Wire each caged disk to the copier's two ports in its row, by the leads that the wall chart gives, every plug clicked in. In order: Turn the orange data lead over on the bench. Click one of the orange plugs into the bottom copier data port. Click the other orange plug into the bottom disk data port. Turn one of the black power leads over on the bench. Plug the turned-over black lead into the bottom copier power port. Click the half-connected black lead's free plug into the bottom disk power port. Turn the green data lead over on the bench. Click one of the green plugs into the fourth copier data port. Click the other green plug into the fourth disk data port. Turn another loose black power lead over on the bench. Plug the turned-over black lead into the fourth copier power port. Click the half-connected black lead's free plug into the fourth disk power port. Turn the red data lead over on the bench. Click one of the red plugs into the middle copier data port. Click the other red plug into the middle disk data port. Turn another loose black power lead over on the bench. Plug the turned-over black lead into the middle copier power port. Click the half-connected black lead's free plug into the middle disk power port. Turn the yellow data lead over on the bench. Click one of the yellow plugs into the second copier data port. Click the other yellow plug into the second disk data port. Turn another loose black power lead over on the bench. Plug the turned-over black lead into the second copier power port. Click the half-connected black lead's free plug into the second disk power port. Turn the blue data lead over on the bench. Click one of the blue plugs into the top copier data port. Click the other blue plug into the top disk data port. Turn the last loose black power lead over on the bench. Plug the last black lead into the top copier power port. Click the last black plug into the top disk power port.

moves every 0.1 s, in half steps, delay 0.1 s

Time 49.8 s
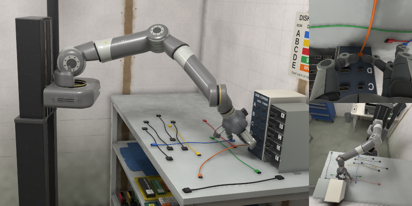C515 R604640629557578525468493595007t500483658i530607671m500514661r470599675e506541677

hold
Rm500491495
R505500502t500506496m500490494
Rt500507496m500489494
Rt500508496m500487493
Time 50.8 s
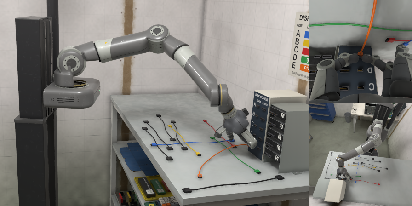C515 R604640629557578525468493595007t500483658i530607671m500514661r470599675e506541677

R500500500
R497500499
R495500498t500508496m500487493
R493500499t500505497m500492496
R493500499t500504497m500493496
R496500500
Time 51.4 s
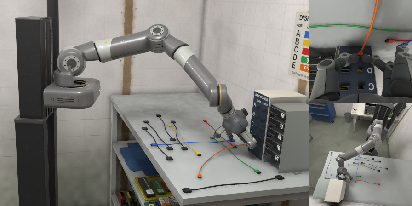C515 R603640629558578525468493595007t500483658i530607671m500514661r470599675e505540677

R497500499
hold
hold
hold
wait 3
R500500500499500496500
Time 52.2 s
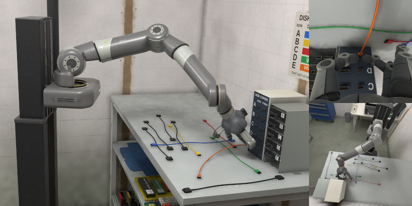C515 R603640628558578525468493595007t500483658i530607671m500513661r470599675e505540677

R501500502498502494500
R501498502498504494500
R501500502497502493500
R501500502499502492500
R500500500500502494500
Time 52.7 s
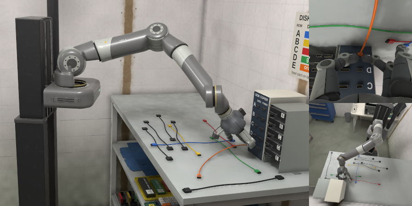C515 R603640629563575522470497595007t500483658i530607671m500513661r470599675e505539679

hold
hold
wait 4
R503500501
hold
R503500501
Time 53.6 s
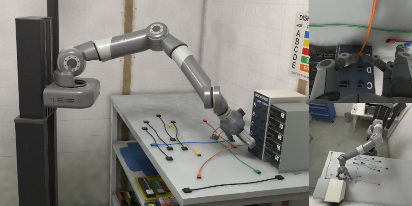C515 R604639629564574522470498595007t500483658i530607671m500513661r470599675e505539680

R504500500
R505500502
R505500502
R505498502
hold
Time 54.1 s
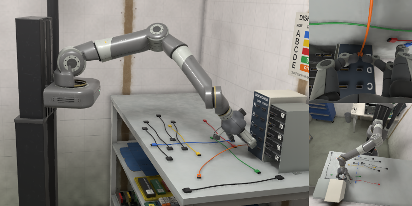C515 R605639629564574522470498595007t500483658i530607671m500513660r470599675e505539679

R502500499
hold
Rt500505497
Rt500506497m500491495
Rt500507496m500490494
Rt500505497m500491495
Rt500502499m500497499
Rt500499500m500501500
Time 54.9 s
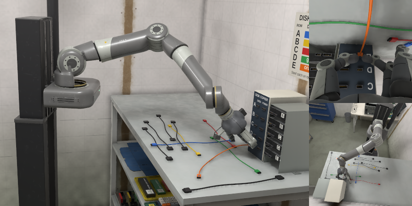C515 R605639629564574522470498595007t500483658i530607671m500514660r470599675e505539679

Rt500498500m500502500
Rt500497500m500503500
Rt500498500i500506496r500508495
R497500499i500508494r500514491
R491500499498502501500r500519487
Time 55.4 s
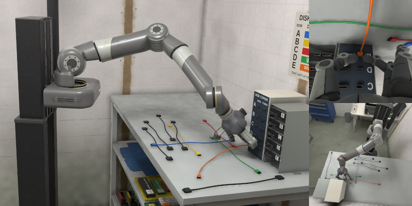C515 R605639629564574522470498595013t500481658i530611668m500516661r470606671e505539679

R484502498t500501500i500508494r500515489
R481502497497502499500i500510492r500511491
R483502496496502500500t500504500i500509492m500497499r500508494
R491502499t500504498i500505496m500493497r500503498
R498504501t500502500i500503497m500497500r500502498
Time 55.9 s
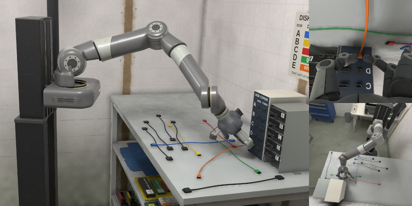C515 R601640629564574519472500596007t500483658i530622660m500514660r470624657e504537682

R500506500t500504498i500501499m500494497r500498502
R500508500t500500501i500502498m500501501r500500499
R500506500m500502501r500504496
R500504500r500504496
R500502500r500503497
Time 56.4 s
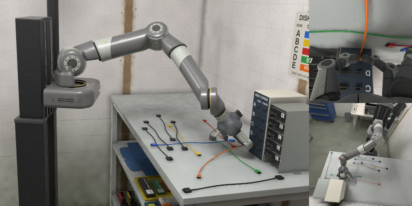C515 R601642629564574519472500596005t500485658i530625657m500513660r470621660e504538681

Rr500503497
R505500502e502510506
R512500502r500503497
R512502504
R516500507r500503497
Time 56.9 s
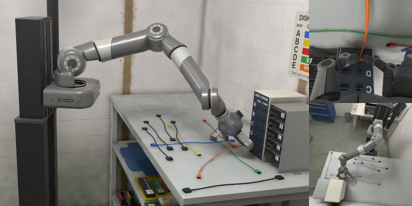C515 R602642628564575518472500596005t500485656i530625657m500514660r470619662e505540682

R518500508r500503497
R519498510t500498503r500503497
R520498511r500507494
R520498513t500498502i500499501m500496498r500507494
Rt500500501i500494505m500492496r500503497
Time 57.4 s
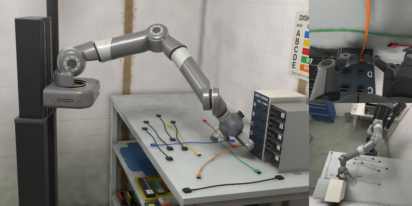C515 R603642628564575518472500596006t500486655i530625657m500515661r470622660e505541681

Rt500502500i500493506m500489494r500495504
R516496513t500504500i500492506m500486493r500492506
R511494511t500505499i500492506m500485492r500492506
R500492506t500504500i500492506r500492506
R492488501i500493505m500488493r500493505
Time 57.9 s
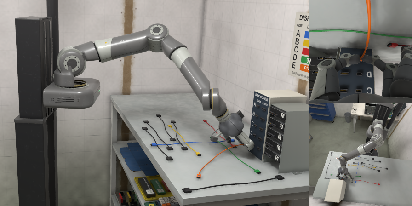C515 R603642629564574519472500596001t500487654i530613666m500512660r470613666e505540682

R487482499t500500501i500499500m500493495r500499500
R484478493t500496501i500509493m500502498r500509493
R484482493t500493501i500514489m500510502r500514489
R490488496t500493502i500511492m500511504
R495496498i500506495r500507495
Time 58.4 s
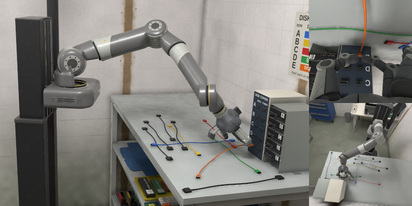C515 R599638628564574519472500596011t500482657i530622659m500516659r470622659e503536682

Rm500503501
R501498502
R501500502t500499500i500504496
R500498500i500505496
R492490497
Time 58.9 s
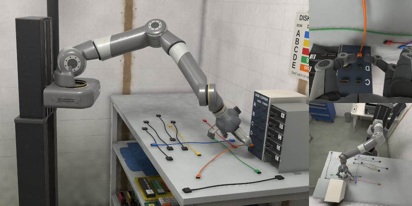C515 R599638628564574519472500596016t500479658i530622660m500519660r470625657e503535682

R484480493499498503500
R472470483497492510500i500501499
R463464472496486517500
R456466462492478527500e498486473
R450474456489472537500e504500466
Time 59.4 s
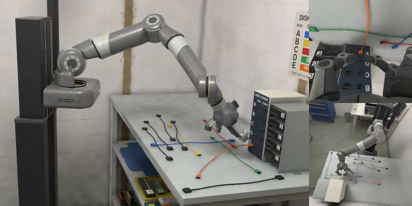C515 R590630622553582521462500592016t500479658i530625657m500519660r470625657e501529679

R450482451486470540500e508510460
R452488444483468539500
R451494442479466539500
R451498442477466539500
R452500446476468538500
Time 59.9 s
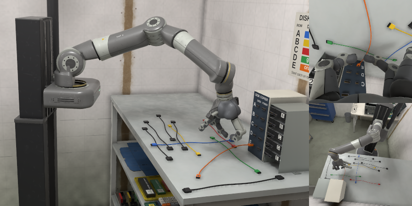C515 R576627607514598515436497577016t500479658i530625657m500519660r470625657e504534669

R452504446474468536500
R453506448470466534500
R452510450470466532500
R455512452466468529500
R456516455464468528500
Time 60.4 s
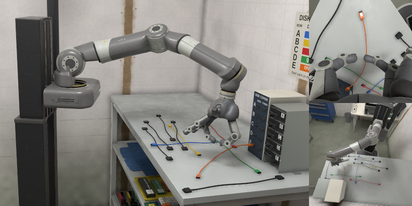C515 R562629592484598487417493555016t500479658i530625657m500519660r470625657e506541671

R459518458463466526500
R461522462462468524500
R464528465463470521500
R468534470466472516500
R472538473470476512500
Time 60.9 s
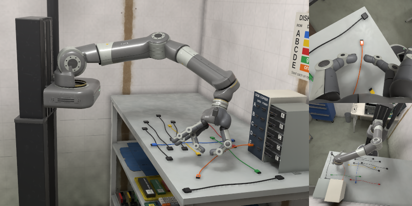C515 R552636581475583450406490531016t500479658i530625657m500519660r470625657e507551687

R473536476478482509500
R482530481485490506500
R489520489491494504500
R494510496
hold
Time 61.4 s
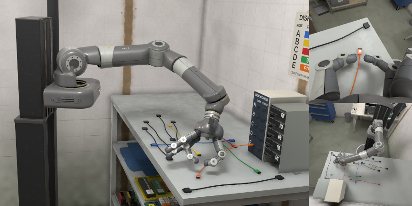C515 R547642576476575438403488523016t500479658i530625657m500519660r470625657e506559693

hold
hold
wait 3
R498506494
R496512491
R494518485500502500500
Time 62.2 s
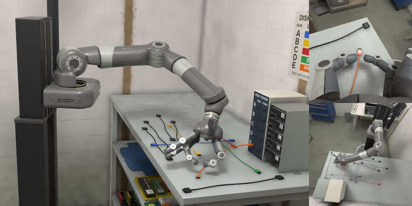C515 R547643575476575438403488523016t500479658i530625657m500519660r470625657e507560692

R494524485498502501500
R494526490
R496524495
R499518498
R500512500
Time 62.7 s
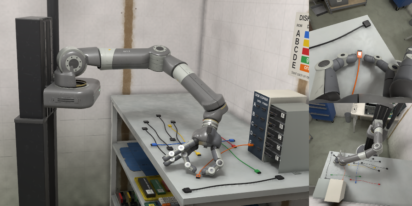C515 R546650573475574438404488524016t500479658i530625657m500519660r470625657e507565690

hold
hold
R500500500t500504500m500496500
Rt500505500m500495500
Rt500505500m500495500
Rt500504500m500495500
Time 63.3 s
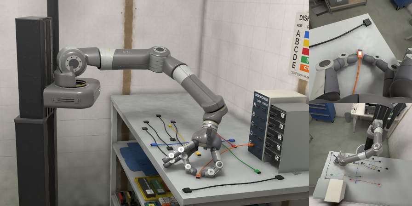C515 R546650573475574438404488524010t500482658i530625657m500515660r470625657e507565690

Rt500499500m500499500
Rt500502498i500498502m500494496r500498502
Rt500505496i500494505m500489493r500493506
Rt500508495i500493506m500486491r500493506
Ri500493506m500486492r500492506
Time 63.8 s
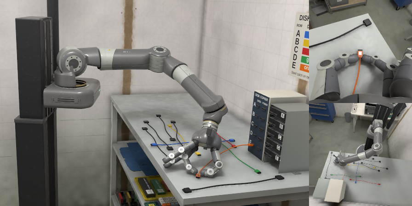C515 R546650573475574438404488524008t500483658i530621660m500514660r470621660e507565690

Rt500509495i500492506r500492506
Ri500492506r500492506
Ri500492506r500492506
Ri500492505
hold
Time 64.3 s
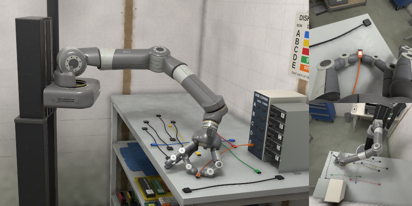C515 R546650573475574438404487524007t500483658i530611668m500513660r470617663e507565690

R502494499i500497501r500492506
R504486500501498497500i500496502
R508474499505494496500i500494503r500492505
R512464497509488496500i500493504r500492505
R520458496515478494500r500492504
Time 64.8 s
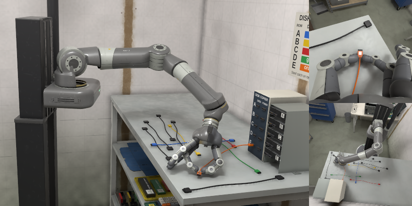C515 R547647573477576439403488522007t500483658i530602673m500513660r470609669e507561690

R526460496521470494500i500496502r500492504
R530466494527464493500
R534470493530460494500r500494503
R541472494531458496500
R544474497530458499500
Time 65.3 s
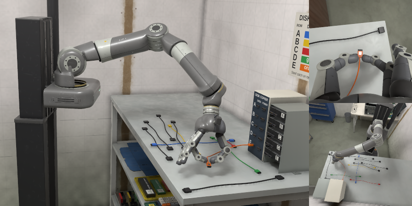C515 R556637572499589455401492486007t500483658i530596676m500513660r470598675e503532673

R549476499524456501500
R553480504520454501500
R556484510513452499500
R556486512506450500500
R559492517504450499500
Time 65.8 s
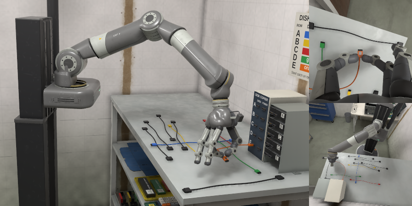C515 R569632573512596473415496448007t500483658i530596676m500513660r470596676e500525658

R558496522503450497500
R555500525501448497500
R552504528501448497500
R550508532500450494500
R545508531498452490500
